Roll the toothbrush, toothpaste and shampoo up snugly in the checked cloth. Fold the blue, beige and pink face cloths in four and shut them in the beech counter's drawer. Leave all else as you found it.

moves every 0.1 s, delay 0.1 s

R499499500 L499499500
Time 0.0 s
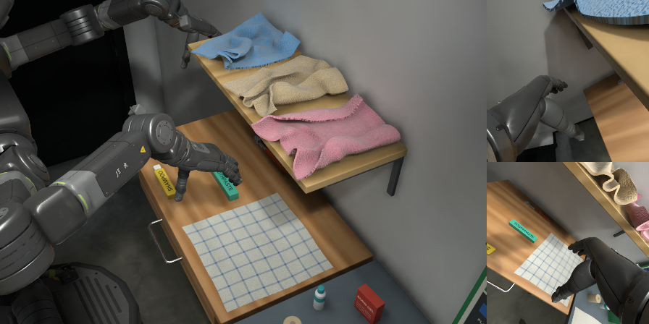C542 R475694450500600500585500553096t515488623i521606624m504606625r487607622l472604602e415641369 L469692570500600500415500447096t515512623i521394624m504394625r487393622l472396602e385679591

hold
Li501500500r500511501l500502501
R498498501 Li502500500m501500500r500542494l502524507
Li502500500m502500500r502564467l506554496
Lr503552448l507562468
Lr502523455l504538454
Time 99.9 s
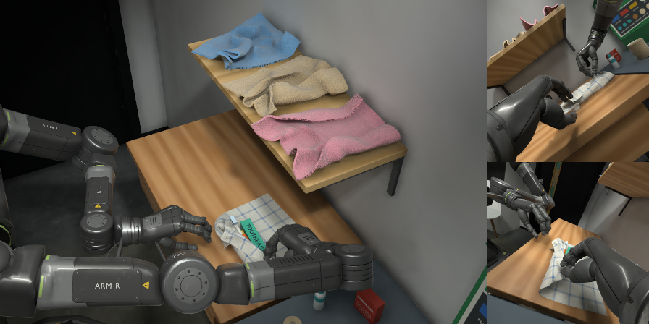C542 R510732432455587518462463585000t517540625i524552625m508549627r490543556l478542551e470691390 L470735446569571514431571486030t515476624i524431625m506430625r490460566l479461560e399724513

L500498501t500506500i500494500m500494500
L502496502500501501500t500512500i500488500m500489500
L506494503499502503500t500516500i500484500m500484500
L509493503499502505500t500515500i500485500m500486500
L511492504499502505500i500491500
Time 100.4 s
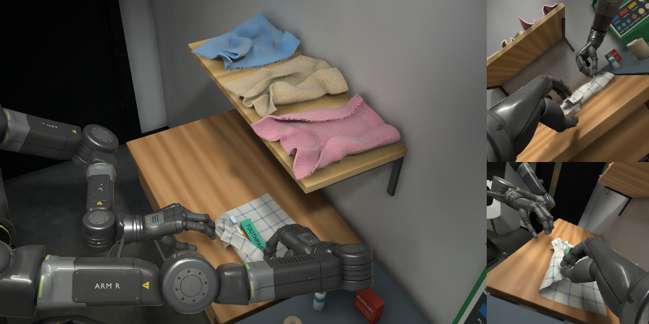C542 R510732432455587518462463585000t517540625i524552625m508549627r490543556l478542551e470691390 L471734446568572513429569487051t515486624i524420625m506420625r490460566l479461560e400723514

L513492504499503506500
L514494505499503506500
L515495505499503506500e506488505
L515497504499503506500e507487504
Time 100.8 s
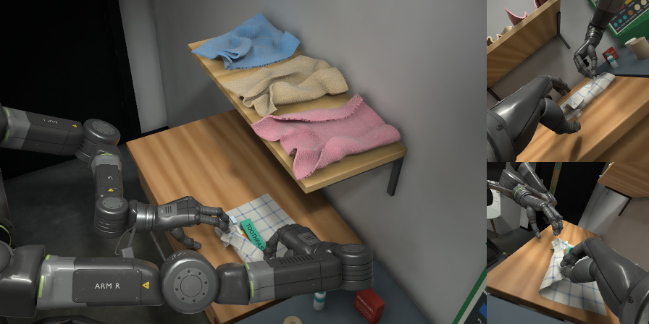C542 R510732432455587518462463585000t517540625i524552625m508549627r490543556l478542551e470691390 L477731448562578509423562489069t514495624i524411625m506411625r490460566l479461560e402719515

L516499504499503507500
L516502503499503507500
L515504503499503506500
L514505504499503504500
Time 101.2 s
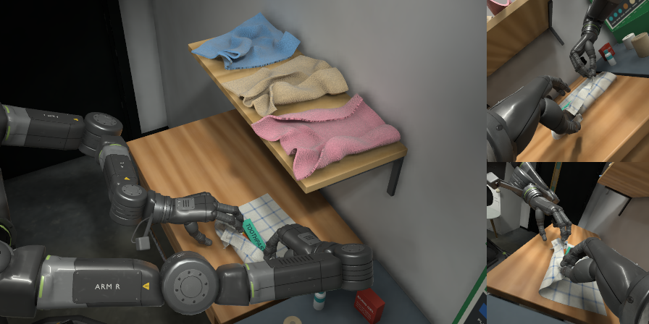C542 R510732432455587518462463585000t517540625i524552625m508549627r490543556l478542551e470691390 L484732449554584506416554492070t514496624i524411625m506411625r490460566l479461560e404715516

L513506505500502502500
L511506505
L508505504500500500500
L505504503
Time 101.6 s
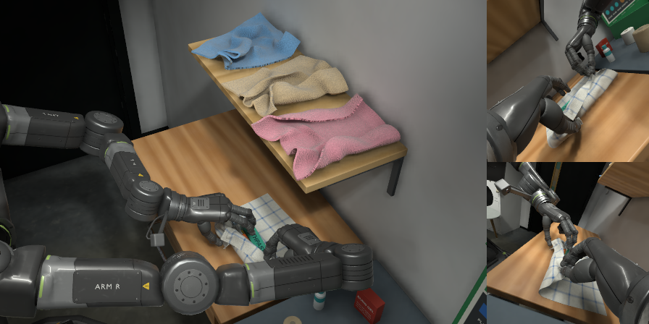C542 R510732432455587518462463585000t517540625i524552625m508549627r490543556l478542551e470691390 L490735451550587504414550494070t514496624i524411625m506411625r490460566l479461560e405714516

L502503503
hold
L499499501
hold
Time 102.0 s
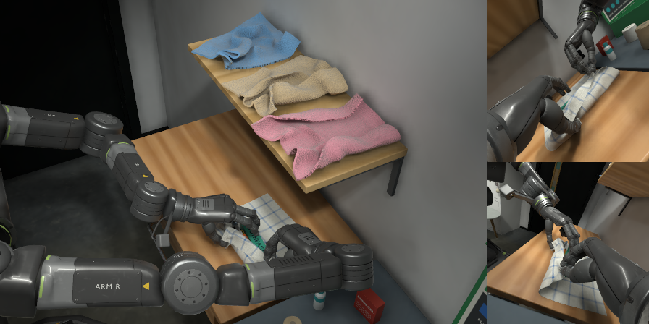C542 R510732432455587518462463585000t517540625i524552625m508549627r490543556l478542551e470691390 L492737452550587504414550494070t514496624i524411625m506411625r490460566l479461560e404714516

hold
L499499500
L500500500
L501501500
L501502500
L501503500499500500500e501498499
Re500499501 L499499501500500500500t501500500
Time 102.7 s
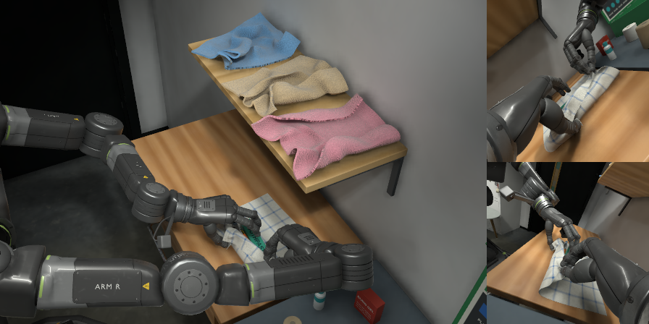C542 R510732432455587518462463585000t517540625i524552625m508549627r490543556l478542551e470691390 L493737452550586504414550494070t514496624i524411625m506411625r490460566l479461560e405715516

Le499502500
hold
hold
hold
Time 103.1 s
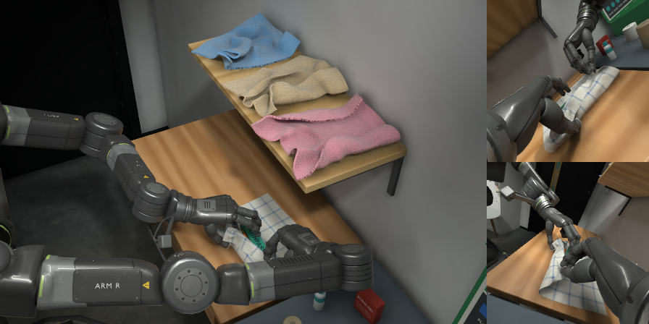C542 R510732432455587518462463585000t517540625i524552625m508549627r490543556l478542551e470691390 L493737452550587504414550494069t515495624i524411625m506411625r490460566l479461560e405715516

L498499500
Lt500501500
L498499500499500500500
L497499500
L494500500
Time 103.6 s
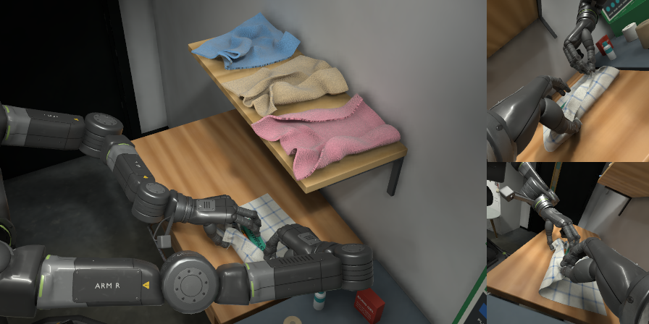C542 R510732432455587518462463585000t517540625i524552625m508549627r490543556l478542551e470691390 L492737452550587504414550494069t515495624i524411625m506411625r490460566l479461560e404715516

L492500500
L490500500t501502501
L489499500
L488500501t500504500
